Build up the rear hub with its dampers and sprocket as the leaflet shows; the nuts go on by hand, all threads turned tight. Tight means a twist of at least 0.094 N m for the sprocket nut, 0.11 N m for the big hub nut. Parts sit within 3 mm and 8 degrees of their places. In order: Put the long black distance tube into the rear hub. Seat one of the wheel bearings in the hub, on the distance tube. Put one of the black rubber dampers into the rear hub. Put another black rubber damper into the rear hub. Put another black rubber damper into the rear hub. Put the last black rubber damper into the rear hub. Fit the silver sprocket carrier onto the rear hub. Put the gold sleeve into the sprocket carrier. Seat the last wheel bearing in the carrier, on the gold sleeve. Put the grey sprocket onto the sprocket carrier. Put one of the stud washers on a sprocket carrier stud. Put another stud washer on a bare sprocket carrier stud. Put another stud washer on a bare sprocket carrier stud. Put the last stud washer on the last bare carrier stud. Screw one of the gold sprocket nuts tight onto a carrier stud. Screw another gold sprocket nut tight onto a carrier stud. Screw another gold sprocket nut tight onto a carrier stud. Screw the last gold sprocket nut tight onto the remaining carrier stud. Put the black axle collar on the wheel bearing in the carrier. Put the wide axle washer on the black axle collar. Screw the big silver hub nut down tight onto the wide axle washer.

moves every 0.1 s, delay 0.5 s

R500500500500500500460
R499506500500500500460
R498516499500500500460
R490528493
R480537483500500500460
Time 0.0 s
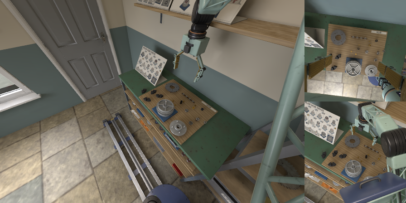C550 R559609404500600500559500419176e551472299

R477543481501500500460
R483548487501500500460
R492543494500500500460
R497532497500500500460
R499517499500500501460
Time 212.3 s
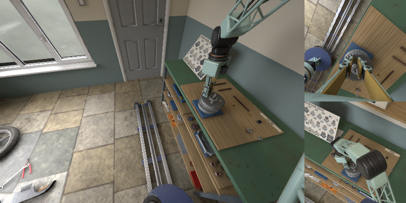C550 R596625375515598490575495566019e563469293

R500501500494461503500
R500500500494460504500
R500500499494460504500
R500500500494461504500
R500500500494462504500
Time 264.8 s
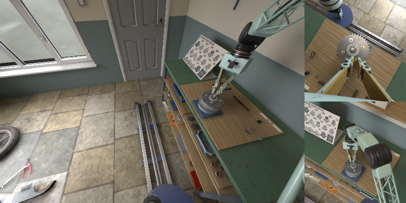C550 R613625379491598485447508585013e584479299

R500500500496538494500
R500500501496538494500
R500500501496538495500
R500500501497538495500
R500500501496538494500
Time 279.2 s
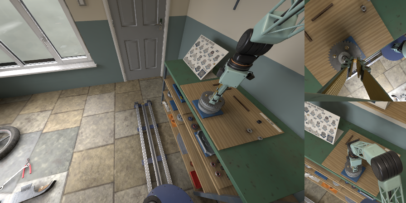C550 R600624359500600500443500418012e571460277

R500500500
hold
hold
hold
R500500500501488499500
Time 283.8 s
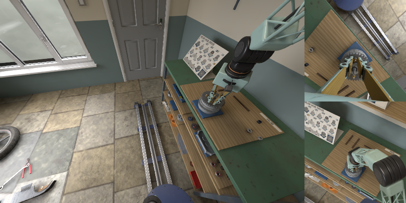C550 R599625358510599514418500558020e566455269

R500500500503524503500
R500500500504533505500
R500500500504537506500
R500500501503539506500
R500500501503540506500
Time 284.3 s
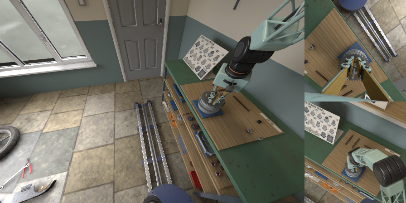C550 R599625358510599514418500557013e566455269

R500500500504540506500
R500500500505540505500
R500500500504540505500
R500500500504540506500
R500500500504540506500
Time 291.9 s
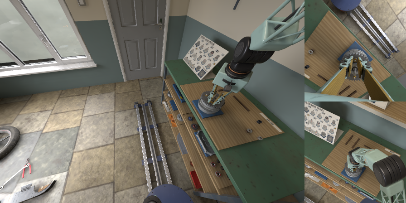C550 R599625358509598515420499561019e566455269

R500500500501512502500
R500500500502525504500
R500500500503534505500
R500500500504538505500
R500500500504539505500
R500500500504539506500
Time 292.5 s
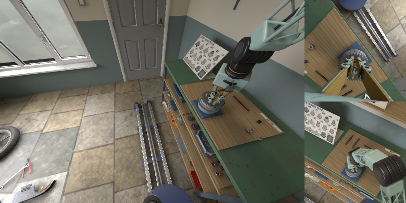C550 R599625358510598515417500555013e566455269

R500500500504539506500
R500500500504540506500
R499500500504540506500
R500500500504540506500
R500500500504539506500
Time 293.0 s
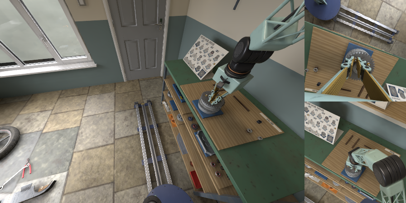C550 R599625358510598514464490593013e566455270

R500500501504539506500
R500501501504539505500
R500501501504539505500
R500500501504539506500
R500500501505540506500
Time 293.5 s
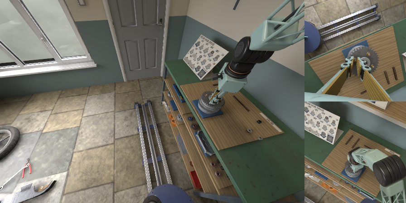C550 R599625358510599514537483591013e566455269

R500500501505540506500
R500500501504539506500
R500500501504539506500
R500500501504539506500
R500500500504539506500
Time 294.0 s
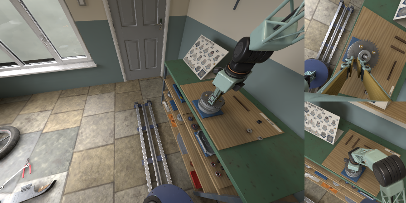C550 R599625358510599514590485541013e566455270

R500501500504539506500
R500500500504539505500
R500500500504540506500
R500500500504540506500
R500500500504539506500
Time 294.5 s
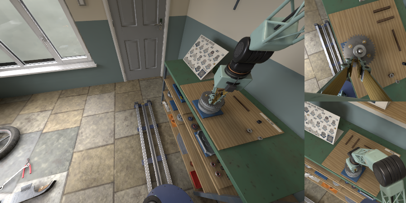C550 R599625358510598514594495467013e566455270

R500500500504538506500
R500500500504533505500
R500500500503526504506
R500500500501515502500
hold
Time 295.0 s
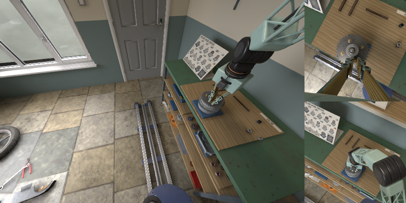C550 R599625358510598514547508412013e566455269

R500500500500500500500
hold
hold
R500500500499488498500
R500500500498475496500
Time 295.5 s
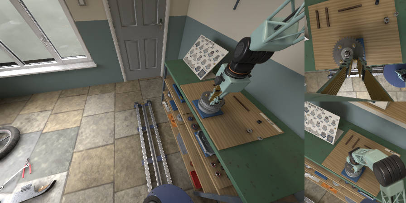C550 R599625358510598514495515401019e566455269

R500500501497466495500
R500500501496462495500
R500500500496460494500
R500500500496460494500
R499500500496461494500
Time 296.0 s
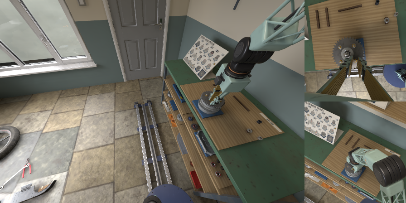C550 R599625358510598514501514401019e566455269

R500501500496461494500
R500500500496460494500
R500500500496460494500
R500500500496461494500
R500500500496461494500
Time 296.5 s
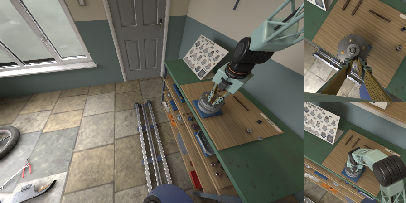C550 R599625358510598515566505425019e566455269

R500500500496461495500
R500500500496460495500
R500500500496460494500
R500500500496461494500
R500500500496460494500
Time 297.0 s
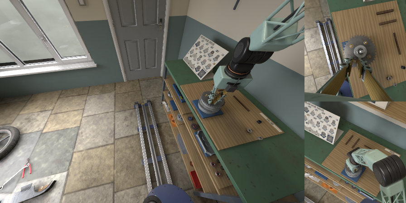C550 R599625358510598515599492489019e566455269

R500500500496460494500
R500500500496461494500
R500500500496461494500
R500500500496462495500
R500500499497469496500
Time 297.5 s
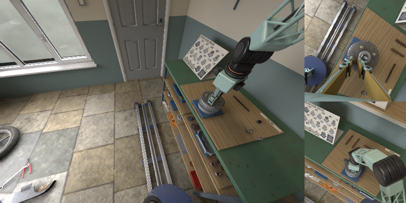C550 R599625358510598514579484559019e566455270

R500500500498478497492
R500500500499489498500
R500500500
hold
hold
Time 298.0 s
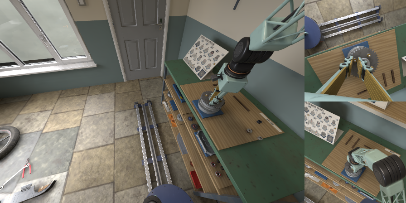C550 R599625358510599514516484597019e566456270

hold
R500500500502512502500
R500500500503525504500
R500500500503533505500
R500500500503537505500
R500500500504539506500
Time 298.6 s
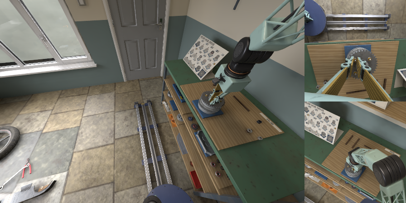C550 R599625358510599514495486599013e566455270

R500500500505540506500
R500500500504540506500
R500500501504540506500
R500500501504540506500
R500500501504539506500
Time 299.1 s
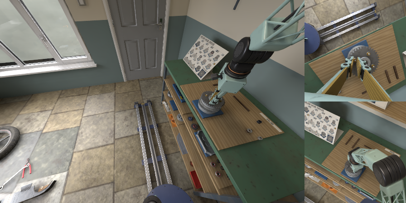C550 R599625358510599514540483590013e566455270

R500500501504539506500
R500500500504540506500
R500500500504540506500
R500500500504539506500
R500500500504539505500
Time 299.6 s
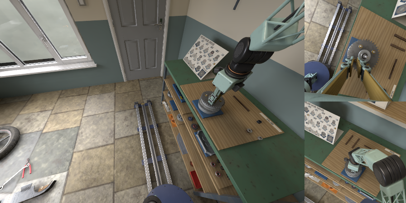C550 R599625358510598515592486536013e566455270

R500500500504539505500
R500500500504540506500
R500500500504540507500
R500500500504539506500
R500500500504539506500
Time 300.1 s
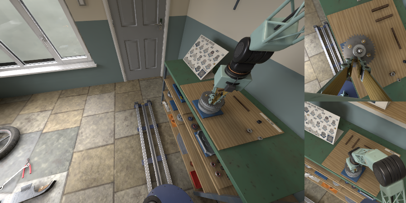C550 R599625358509599514593496463013e566455270

R500500500504538505500
R500500500503531505500
R500500500503522503506
R500500500502511502500
hold
